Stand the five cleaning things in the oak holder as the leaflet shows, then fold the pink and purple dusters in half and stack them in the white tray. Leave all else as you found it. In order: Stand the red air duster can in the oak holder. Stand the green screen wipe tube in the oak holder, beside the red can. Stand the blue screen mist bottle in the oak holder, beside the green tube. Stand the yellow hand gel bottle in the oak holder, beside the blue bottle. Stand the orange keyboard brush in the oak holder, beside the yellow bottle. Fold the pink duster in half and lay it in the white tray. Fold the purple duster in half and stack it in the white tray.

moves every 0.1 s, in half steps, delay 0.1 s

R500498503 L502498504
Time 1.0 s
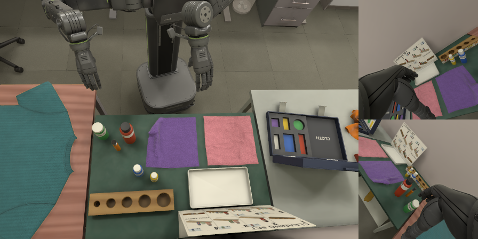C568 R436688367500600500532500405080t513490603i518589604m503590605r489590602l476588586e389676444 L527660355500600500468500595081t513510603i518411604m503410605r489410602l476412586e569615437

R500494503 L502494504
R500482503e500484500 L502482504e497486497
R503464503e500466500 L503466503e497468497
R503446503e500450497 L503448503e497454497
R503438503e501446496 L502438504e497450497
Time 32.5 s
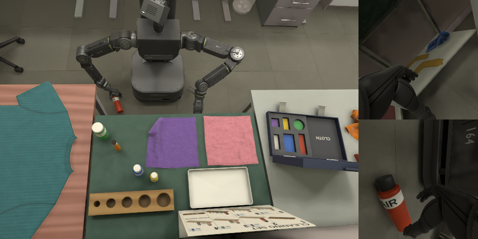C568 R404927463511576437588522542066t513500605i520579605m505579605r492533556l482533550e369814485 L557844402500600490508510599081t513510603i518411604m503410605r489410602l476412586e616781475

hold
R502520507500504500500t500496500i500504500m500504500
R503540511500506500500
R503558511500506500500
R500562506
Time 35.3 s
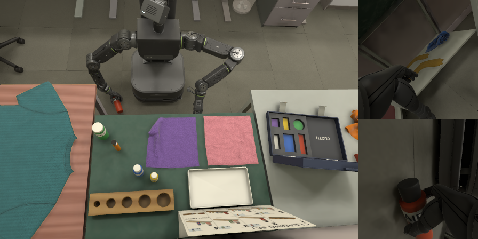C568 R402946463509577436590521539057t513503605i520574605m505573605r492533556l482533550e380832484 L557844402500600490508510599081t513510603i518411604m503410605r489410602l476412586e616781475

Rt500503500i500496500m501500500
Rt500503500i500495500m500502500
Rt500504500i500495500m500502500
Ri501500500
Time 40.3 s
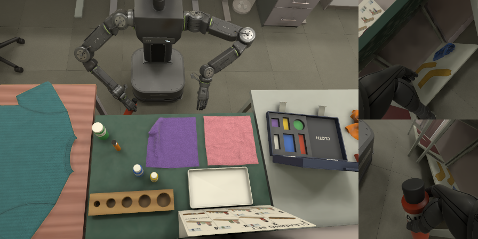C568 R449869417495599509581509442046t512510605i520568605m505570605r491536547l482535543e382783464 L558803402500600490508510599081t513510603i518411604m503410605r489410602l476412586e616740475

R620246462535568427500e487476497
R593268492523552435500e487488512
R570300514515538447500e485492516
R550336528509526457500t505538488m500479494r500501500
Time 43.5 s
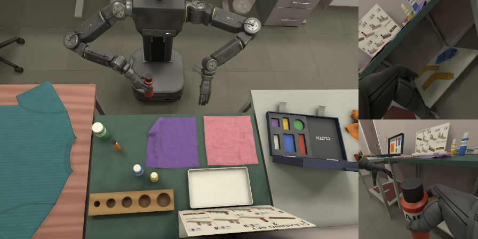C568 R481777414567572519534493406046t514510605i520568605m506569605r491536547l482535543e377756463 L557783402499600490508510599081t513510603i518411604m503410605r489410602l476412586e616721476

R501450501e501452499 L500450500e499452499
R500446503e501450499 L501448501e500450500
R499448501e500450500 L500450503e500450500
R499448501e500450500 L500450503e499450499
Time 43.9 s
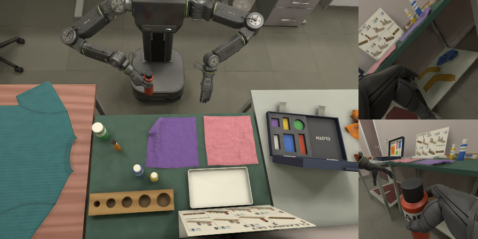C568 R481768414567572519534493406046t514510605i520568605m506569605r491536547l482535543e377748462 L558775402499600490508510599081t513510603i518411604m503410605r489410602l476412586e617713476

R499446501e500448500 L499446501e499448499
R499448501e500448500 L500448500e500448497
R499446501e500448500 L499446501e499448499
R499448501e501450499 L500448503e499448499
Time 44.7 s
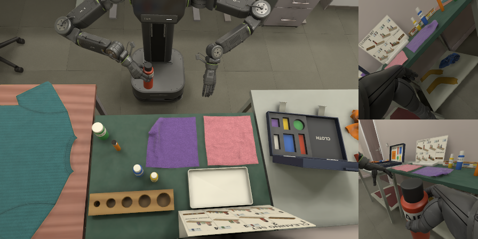C568 R481751414567572519534493406046t514510605i520568605m506569605r491536547l482535543e377730463 L557757402499600490508510599081t513510603i518411604m503410605r489410602l476412586e616695476

R499446501e501448499 L501446501e499448499
R500446503e500448500 L500448503e499448499
R500446503e500448500 L500446503e499446499
R500446503e500448500 L499448501e500448497
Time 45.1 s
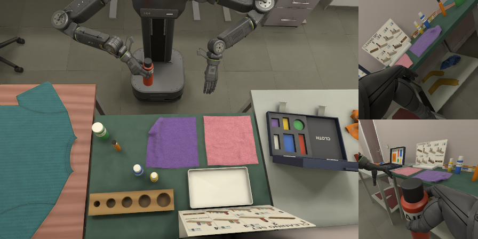C568 R481741414567572519534493406046t514510605i520568605m506569605r491536547l482535543e377721463 L557748402499600490508510599081t513510603i518411604m503410605r489410602l476412586e617686476

R499444501e500448500 L499446501e500448497
R499444501e500446500 L499444501e499448499
R499442501e500446500 L500444503e499444499
R499444501e501444499 L500444503e499444499
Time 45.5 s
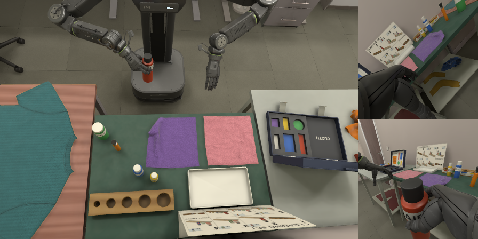C568 R481732414567572519534493406046t514510605i520568605m506569605r491536547l482535543e377711463 L557738402499600490508510599081t513510603i518411604m503410605r489410602l476412586e617676476

R499444501e500446500 L500446503e500444497
R499442501e500444497 L500444500e499446499
R500446503e501448499 L500448500e500450497
R500446503e501448499 L499446501e500448497
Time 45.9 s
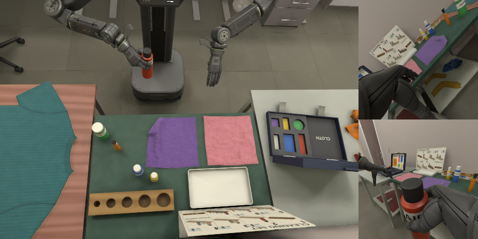C568 R481722414567572519534493406046t514510605i520568605m506569605r491536547l482535543e377702463 L558729402499600490508510599081t513510603i518411604m503410605r489410602l476412586e616667476

R500448503e500448500 L500446503e499446499
R499446501e500448500 L500448503e499446499
R499446501e500448500 L500448503e499448499
R499444501e501446499 L499446501e500448497
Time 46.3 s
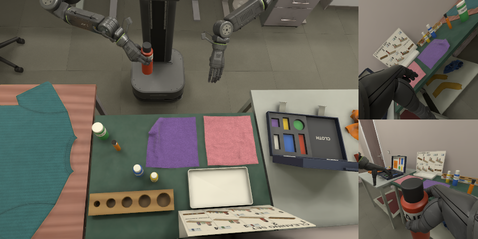C568 R481713414567572519534493406046t514510605i520568605m506569605r491536547l482535543e377692463 L558720402499600490508510599081t513510603i518411604m503410605r489410602l476412586e617657476

R500444503e501446499 L499442501e499446499
R500446503e501446499 L500446503e500446497
R500450503e500448500 L500450503e498446496
R499456501e501452501 L500458503e498450496
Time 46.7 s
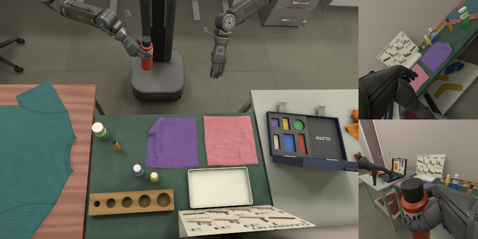C568 R481704414567572519534493406046t514510605i520568605m506569605r491536547l482535543e377683463 L558710402499600490508510599081t513510603i518411604m503410605r489410602l476412586e617648476

R499466501e501462501 L499466501e498460496
R499474501e500474500 L499476501e498472496
R500482503e501484499 L499484501e500484497
hold
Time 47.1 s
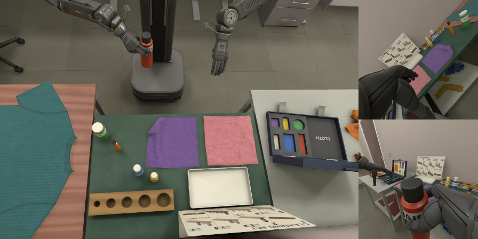C568 R481699414567572519534493406046t514510605i520568605m506569605r491536547l482535543e378677463 L557706402499600490508510599081t513510603i518411604m503410605r489410602l476412586e616642475

L500494503
hold
hold
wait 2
B505500500
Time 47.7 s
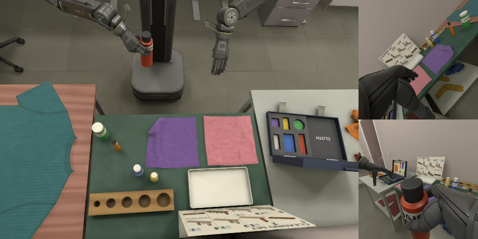C568 R481699414567572519534493406046t514510605i520568605m506569605r491536547l482535543e378677463 L558705402499600490508510599081t513510603i518411604m503410605r489410602l476412586e616642475

B513501500
B522502500
B529502500
B537503500
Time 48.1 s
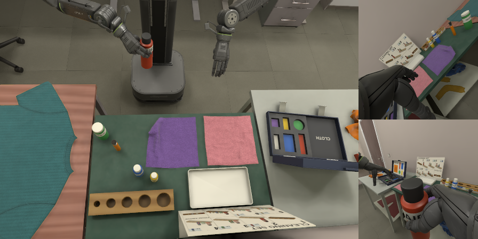C568 R482699408567572519534493406046t514510605i520568605m506569605r491536547l482535543e379677455 L558705396500600490508510599081t513510603i518411604m503410605r489410602l476412586e617642467

B543503499
B549504499
B553504499
B557504500
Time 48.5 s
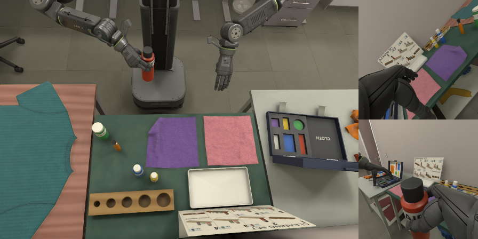C568 R485699389567572519534493406046t514510605i520568605m506569605r491536547l482535543e382677435 L561705377499600490508510599081t513510603i518411604m503410605r489410602l476412586e620642447

B559504500
B559504500
B558505499
B557504499
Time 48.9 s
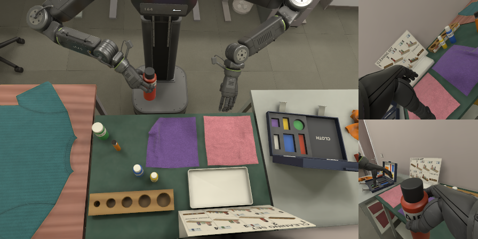C568 R488699364567572519534493406046t514510605i520568605m506569605r491536547l482535543e385677410 L564705351499600491508509599081t513510603i518411604m503410605r489410602l476412586e623642422

B554504499
B550504500
B544504500
B538503500
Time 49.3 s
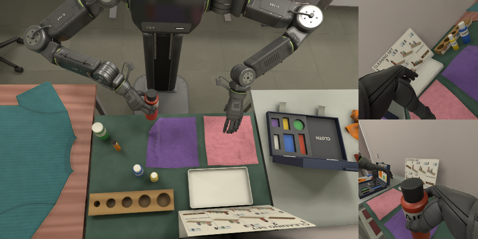C568 R491699342567572519534493406046t514510605i520568605m506569605r491536547l482535543e387677389 L567705329499600491509509599081t513510603i518411604m503410605r489410602l476412586e626642401

B530502499
B522501499
B514501500
hold
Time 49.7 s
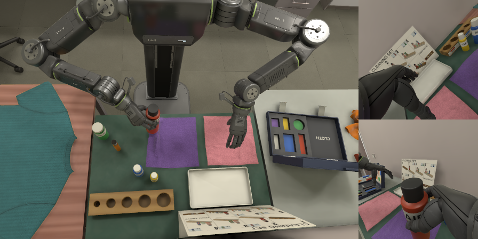C568 R492699330567572519534493406046t514510605i520568605m506569605r491536547l482535543e389677379 L568705317499600491509509599081t513510603i518411604m503410605r489410602l476412586e628642390

hold
hold
hold
hold
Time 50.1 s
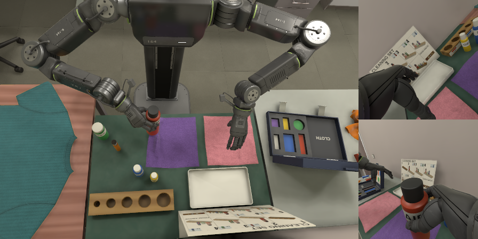C568 R492698330567572519534493406046t514510605i520568605m506569605r491536547l482535543e389677379 L569705317499600490509510599081t513510603i518411604m503410605r489410602l476412586e628642390

hold
hold
hold
hold
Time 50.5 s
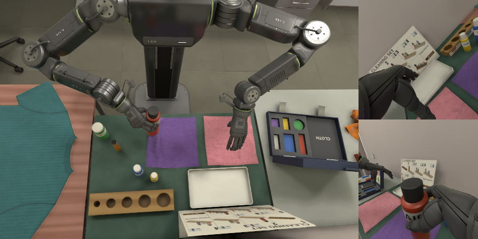C568 R492699329567572519534493406046t514510605i520568605m506569605r491536547l482535543e389677379 L568705317499600491509509599081t513510603i518411604m503410605r489410602l476412586e628642390

R504496477500502500500
R507494453501506499500
R511492440
R511490440501506499500
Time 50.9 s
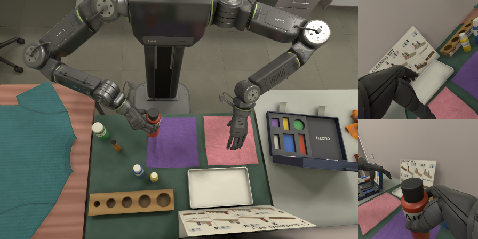C568 R493698324567572518532494406046t514510605i520568605m506569605r491536547l482535543e392679375 L568705317499600490509510599081t513510603i518411604m503410605r489410602l476412586e628642390

R513484431500508500500
R515480420500510500500
R517478405503512500500
R518478398503512500500
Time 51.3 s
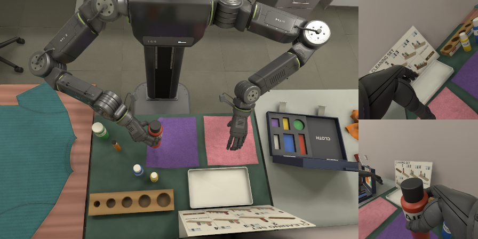C568 R496696311568571516528494404046t514510605i520568605m506569605r491536547l482535543e399680367 L568705317499600490509510599081t513510603i518411604m503410605r489410602l476412586e628642390

R519478394503512500500
R519478394501512499500
R519482394501512499500
R518488396501514499500
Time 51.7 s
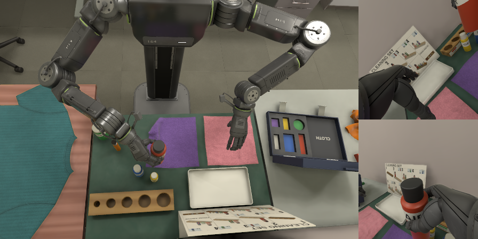C568 R499693294569571514523497403046t514510605i520568605m506569605r491536547l482535543e407680359 L569705317499600490509510599081t513510603i518411604m503410605r489410602l476412586e628642390

R518498396501514499500e568486448
R518506398501514499500
R516514410500512500500
R513522428500510500500
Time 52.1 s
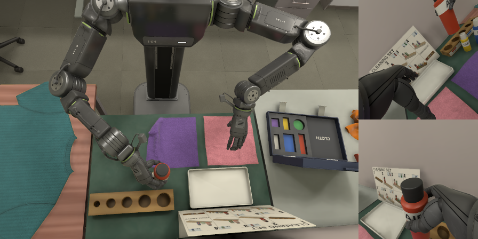C568 R503693273571570509515498401046t514510605i520568605m506569605r491536547l482535543e421678348 L569705317499600490509510599081t513510603i518411604m503410605r489410602l476412586e628642390

R511534440500510500500
R508548446500510500500
R507570453501510499500
R503588463501512499500
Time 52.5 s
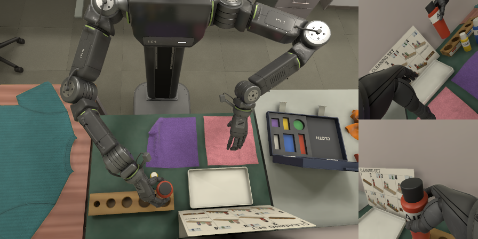C568 R505698263572570507510499401046t514510605i520568605m506569605r491536547l482535543e429678345 L569705317499600490509510599081t513510603i518411604m503410605r489410602l476412586e628642390

R501588477501510499500
R499576489500510500500
R498554496
R499536501
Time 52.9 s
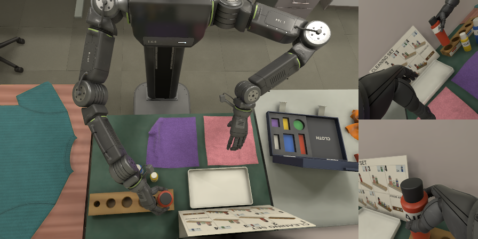C568 R506714257573569503504500400046t514510605i520568605m506569605r491536547l482535543e437683346 L569705317499600490509510599081t513510603i518411604m503410605r489410602l476412586e628642390

R497516503
R497506503
hold
Rt502538488
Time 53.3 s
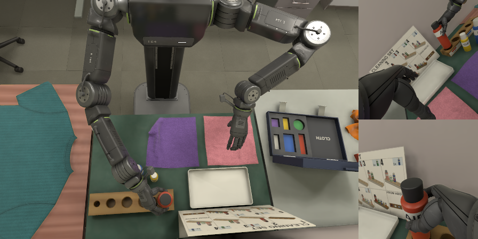C568 R506718257572569502503500400046t514510605i520568605m506569605r491536547l482535543e438684346 L569705317499600490509510599081t513510603i518411604m503410605r489410602l476412586e628642390

hold
hold
hold
R496496504
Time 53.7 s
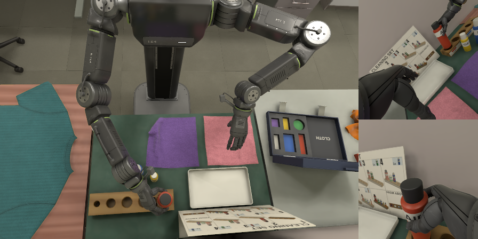C568 R506718257572569502503500400046t512510605i520568605m506569605r491536547l482535543e438684346 L569705317499600490509510599081t513510603i518411604m503410605r489410602l476412586e628642390

R496494504
hold
hold
Rt505538488
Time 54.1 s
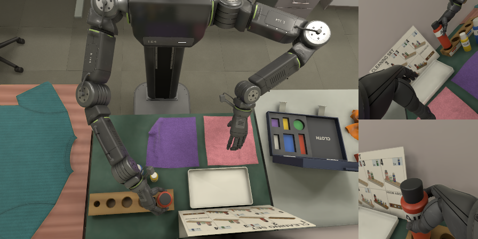C568 R506718257572569502503500400046t512510605i520568605m506569605r491536547l482535543e438684346 L569705317499600490509510599081t513510603i518411604m503410605r489410602l476412586e628642390

hold
hold
R499506507
R499516510
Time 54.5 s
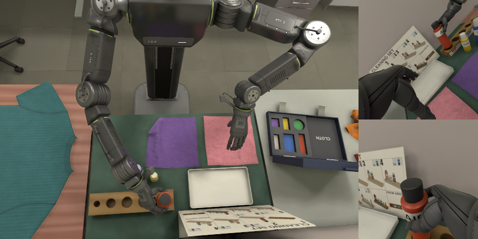C568 R506718257572569502503500400046t513510605i520568605m506569605r491536547l482535543e438684346 L569705317499600490509510599081t513510603i518411604m503410605r489410602l476412586e628642390

R499524510
R499528507
R499534504
R498542506
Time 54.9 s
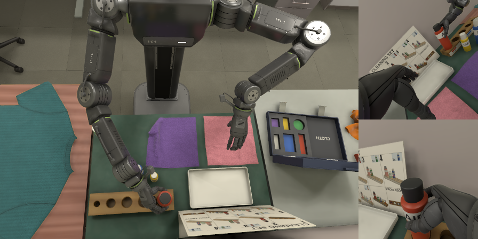C568 R506723258572569502503500400046t514510605i520568605m506569605r491536547l482535543e439685347 L569705317499600490509510599081t513510603i518411604m503410605r489410602l476412586e628642390

R499538504
R497528503
R499514504
hold
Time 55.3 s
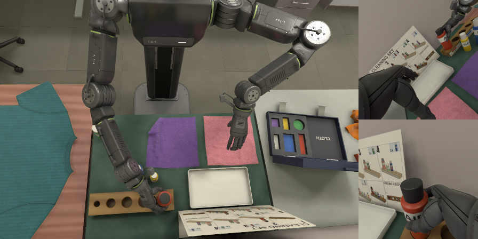C568 R506729258572569502503500400046t513510605i520568605m506569605r491536547l482535543e442687348 L569705317499600490509510599081t513510603i518411604m503410605r489410602l476412586e628642390

hold
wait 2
Rt502520497i498489499m499489498
Rt499500500i500499500m500499500
R499498504t500499500i500501500m500501500
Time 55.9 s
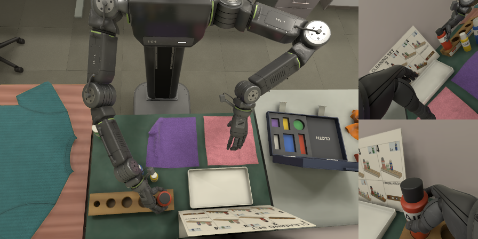C568 R506729258572569502503500400048t514509605i520569605m506570605r491536547l482535543e442688348 L569705317499600490509510599081t513510603i518411604m503410605r489410602l476412586e628642390

Rt500499500i500501500m500501500
Rt500499500i500502500m500502500
Rt500498500i500502500m500502500
Rt500492500i500508500m500508500r500498502l500500501
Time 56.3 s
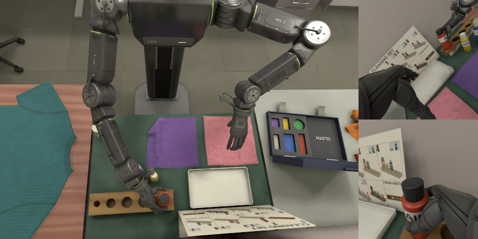C568 R506730258572569502503500400053t513507605i521572605m506573605r491536547l482535543e442688348 L569705317499600490509510599081t513510603i518411604m503410605r489410602l476412586e628642390

Rt500489500i499512500m500512500r500499502l501498503
Rt499489500i499512500m499512500r500498505l500498504
Ri499505500m499505500r500500504l500499502
Rt500498500m499500500r500500502l500500501
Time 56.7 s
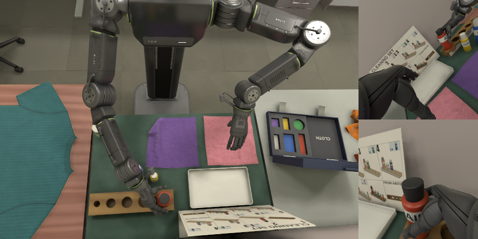C568 R506729258572569502503500400078t513494605i520585606m505586606r491534552l482533547e442688348 L569705317499600490509510599081t513510603i518411604m503410605r489410602l476412586e628642390

Rr500500502l501500501
Rt500501500
R499496501r500500502l500500501
R499494501r500500502l500500501
R499492504l500500501
R490480505l500500501e484490494
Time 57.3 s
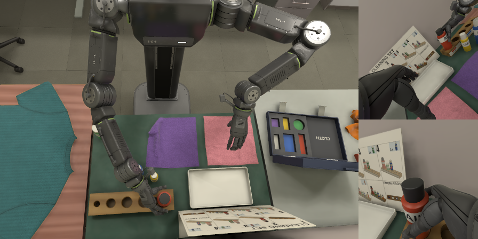C568 R506729258572569502503500400076t513495605i520584606m505584606r492534555l482533548e442687348 L569705317499600490509510599081t513510603i518411604m503410605r489410602l476412586e628642390

R476460503l500500501
R462436501500500500500
R451420502l501500501
R449418503
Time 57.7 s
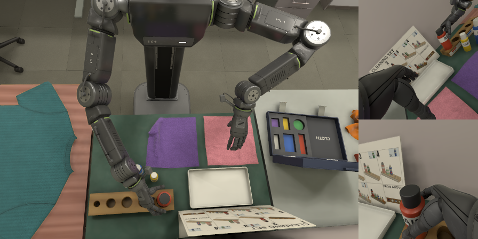C568 R502722258572569502503500400076t513495605i520584606m505584606r492534555l482533549e434684347 L569705317499600490509510599081t513510603i518411604m503410605r489410602l476412586e628642390

R456424507500498503500
R460434515499496507500
R455442527498492511500
R440450543497490513500
